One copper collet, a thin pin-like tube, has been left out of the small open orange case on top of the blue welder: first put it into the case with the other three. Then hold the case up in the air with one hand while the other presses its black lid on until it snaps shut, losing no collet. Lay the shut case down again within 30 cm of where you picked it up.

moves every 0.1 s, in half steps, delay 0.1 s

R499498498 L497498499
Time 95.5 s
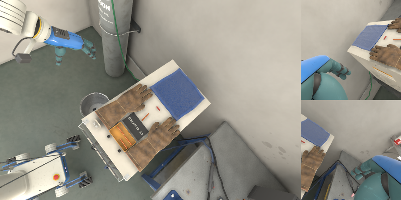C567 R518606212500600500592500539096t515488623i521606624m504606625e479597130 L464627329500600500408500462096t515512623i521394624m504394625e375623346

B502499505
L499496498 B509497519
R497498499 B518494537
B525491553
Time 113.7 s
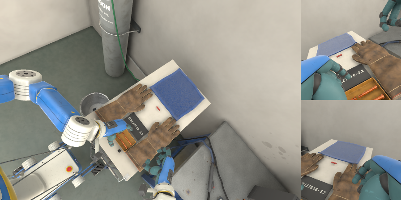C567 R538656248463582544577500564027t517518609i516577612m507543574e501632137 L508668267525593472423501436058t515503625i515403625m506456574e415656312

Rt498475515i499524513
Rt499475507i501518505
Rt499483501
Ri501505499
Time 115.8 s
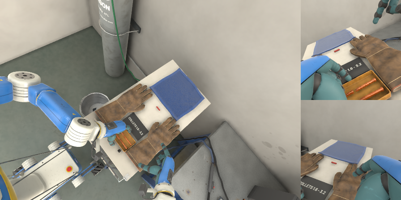C567 R538656248463582544577500564072t515488623i515606624m507543574e501632137 L508675267525593472423501436050t516498625i515410626m506456574e412659311

Lt500496500i500504500m500500499
Lt500498500i500501500m500501500
Lt500496500i500505500m500500499
Lt500489500i501511500m500500497
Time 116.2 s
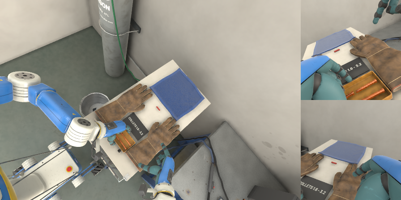C567 R538656248463582544577500564072t515488623i515606624m507543574e501632137 L508675267525593472423501436046t516495625i515412626m506457574e412659311

Lt500487500i501514500m500500497
L497500499t500503500i500496500m500500501
L497506499i499494499
L498510501t499504499i499494499
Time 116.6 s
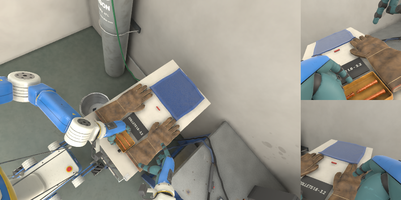C567 R538655248463582544577500564072t515488623i515606624m507543574e501632137 L508676267525593472423501436043t516493625i515414626m506457573e412659311

L498508501i500498500m500500501
L497504502t500501500
L496500500t500499500i500501500
Lt500494500i500505500
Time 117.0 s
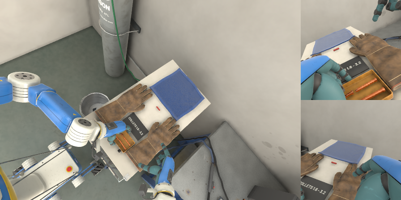C567 R538656248463582544577500564072t515488623i515606624m507543574e501632137 L508677267525593472423501436047t515496624i515410625m506457574e412660311

Lt500495500i500505500
Lt499495500i500505500
Lt499499500i500501500
Lt500494500i501506500m500500499
Lt500487500i501511500m500500497
Lt500482499i501516499
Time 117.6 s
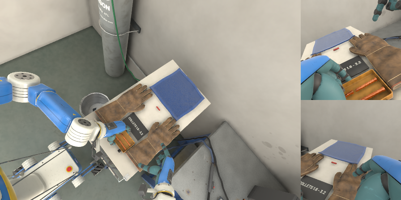C567 R538655248463582544577500564072t515488623i515606624m507543574e501632138 L508677267524593472423501436043t516493624i515415625m506456574e412660311

Lm500500497
Lt500482499i501516499m500500497
Lm500500497
Lm500500497
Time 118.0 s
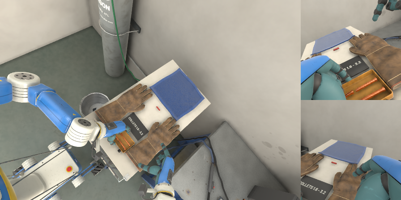C567 R538655248463582544577500564072t515488623i515606624m507543574e501632138 L508677267524593472423501436041t516492624i515417626m506456569e412660311

Lm500500497
L498496501
L498486501m500500497
R496498505t500511502i499490502 L498472501
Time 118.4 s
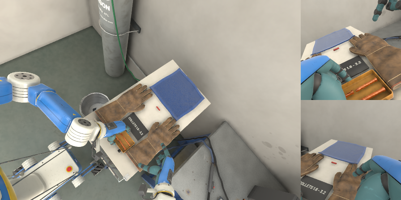C567 R538655248463582544577500564072t515488623i515606624m507543574e501632138 L508677267524593472423501436040t515492625i515416626m506456566e412660311

R490506521t500510503m500500499 L497448499
R481516541t500511502i500489502m500500497 L494430502m500499498e523470509
R471530566t500502500i500499500m499500500 L485412507e521464515
R467538581t500504500i500497501m500500499 L472412520e511466521
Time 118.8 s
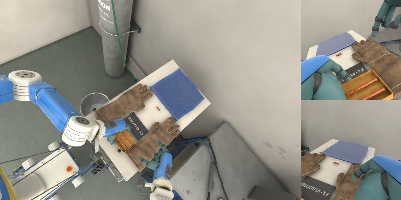C567 R536659255463582544577500564054t515499625i515594626m506543573e503635142 L508665267525593472423501436041t515492625i515416626m506455563e415655313

R461542591t500498500i501500500m500500502 L447434536e483484532
R464540588t500503500i500495500m500500499 L430462550e456502543
R468530573501502497500t500500499i500501500m500500501 L430486547e447510539
R476520551t500505500i500498500m500500498 L446492537
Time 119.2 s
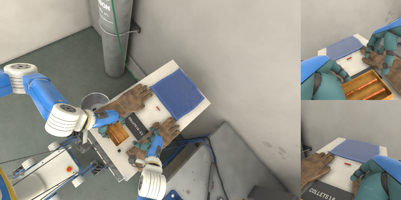C567 R531666270463582544577500564052t515500625i515592626m506543573e505641152 L499657274525593472423501436041t515492625i515416626m506455563e412653317

R486508523t500498499i500503499m500500501 L469496518500500500500
R496502505 Lt502482498
hold
L501498497
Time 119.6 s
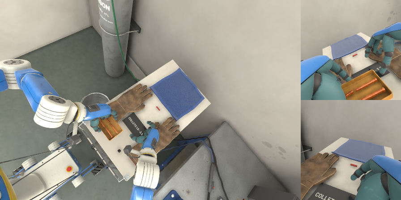C567 R529668274464582544577499563055t515499624i515595625m506543574e506644157 L493657277525593472423501436041t516491624i515416626m506455563e406654321

hold
hold
R494496502
L493496504
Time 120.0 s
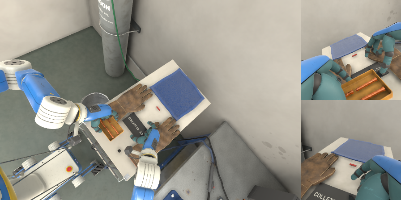C567 R529668274464582545577499563055t515499624i515595625m506543574e506644157 L494657277525593472423501436040t516491624i515416626m506455563e406654321

R494496502
hold
hold
hold
R497514502
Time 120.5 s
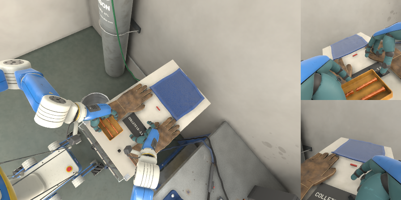C567 R528668274464582544577499563055t515499624i515595625m506543574e506644157 L493657278525593472423501436040t516491624i515416626m506455563e405654321

R497532502
R497544502498500501500
R497538502
R496524500
